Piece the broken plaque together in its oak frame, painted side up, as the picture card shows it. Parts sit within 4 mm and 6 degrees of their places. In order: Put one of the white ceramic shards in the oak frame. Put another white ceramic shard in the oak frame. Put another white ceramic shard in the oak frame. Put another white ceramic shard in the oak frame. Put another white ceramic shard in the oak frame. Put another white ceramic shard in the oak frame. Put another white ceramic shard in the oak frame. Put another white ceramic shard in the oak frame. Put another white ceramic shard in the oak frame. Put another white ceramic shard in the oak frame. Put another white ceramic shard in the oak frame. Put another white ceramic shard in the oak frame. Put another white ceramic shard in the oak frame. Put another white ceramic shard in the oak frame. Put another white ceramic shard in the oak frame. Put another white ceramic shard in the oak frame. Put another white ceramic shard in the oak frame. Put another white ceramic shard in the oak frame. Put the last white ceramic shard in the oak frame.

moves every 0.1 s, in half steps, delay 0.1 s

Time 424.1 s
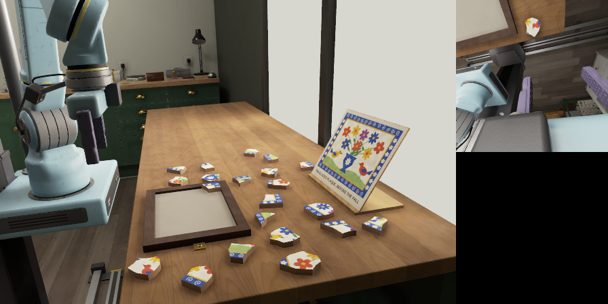C518 R443542387499600500521500402072e400451444

hold
R516500507500502500500
R541498519500504500500
R569498532500508500500
R594496543500510500500
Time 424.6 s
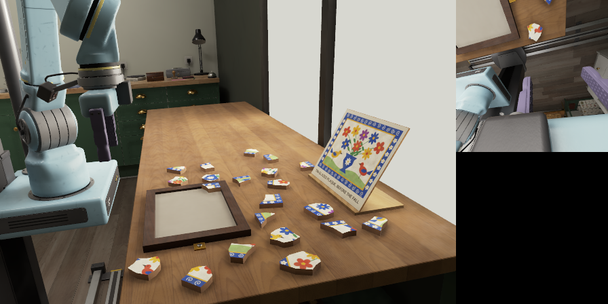C518 R449542389499600500518500402072e402451444

R608496551500512500500
R616496555500512500500
R619496555502512499500
R618496554502512499500
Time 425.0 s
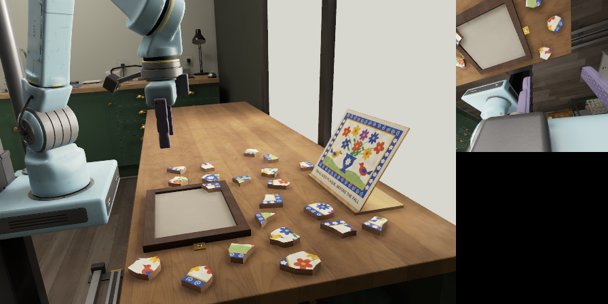C518 R473541400499600500510500400072e412454445

R616496555500514500500
R619496555500514500500
R618496554500512500500
R618496554500512497500
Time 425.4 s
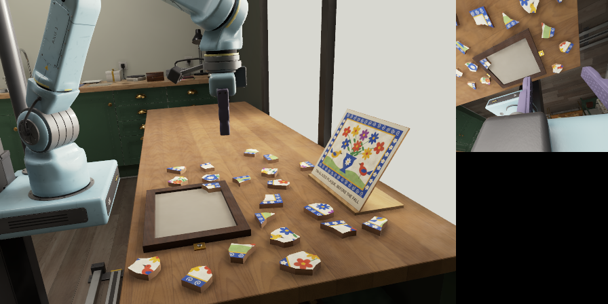C518 R499540412499600500500500400072e427461446

R615496553500512497500
R618494554500512500500
R607498550500512500500
R590498541502510499500
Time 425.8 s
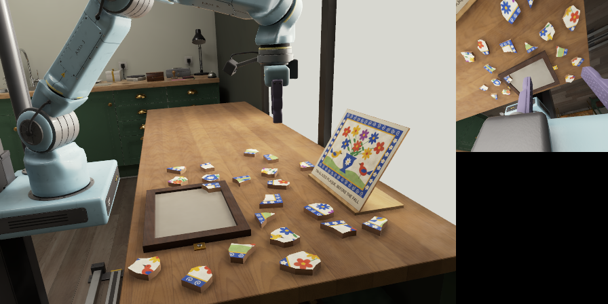C518 R524539424499600500491500400072e445473449

R564496528502508499500
R539500517
R518498509
hold
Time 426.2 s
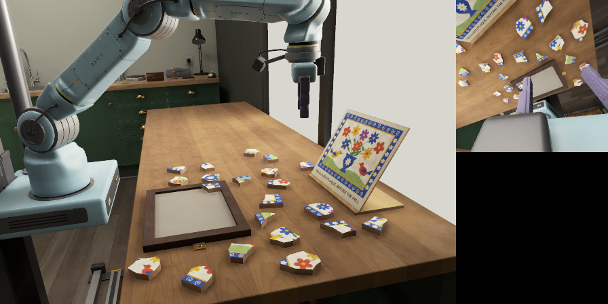C518 R536539429500600500486500401072e457485451

R502500499
hold
R500500500
hold
R496504498500502500500
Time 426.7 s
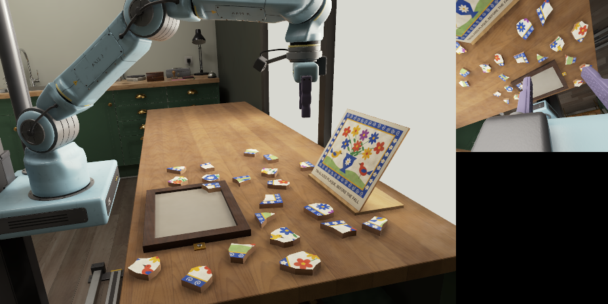C518 R537539429500600500486500401072e457486451

R482518484500504500500
R464534468500508500496
R444552453500512500500
R432566442500514500494
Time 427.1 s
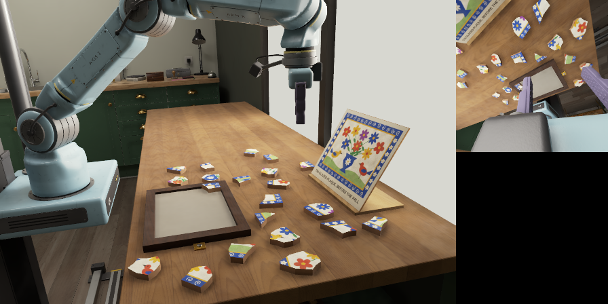C518 R533543426500600500483500401072e455483450

R423574434500516500500
R420576433500518500500
R422574435498516501500
R420576433498516501500
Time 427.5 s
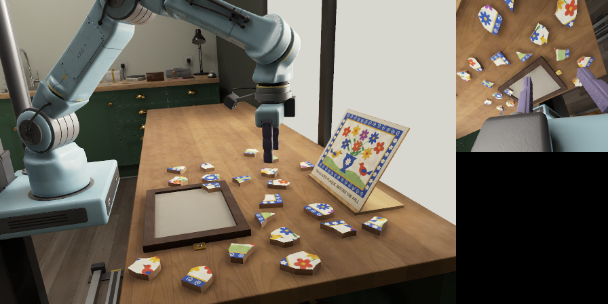C518 R517558413500600501472501404066e447476444

R423572434500516500500
R422574435500518500500
R420576433500518500500
R423574436500516500500
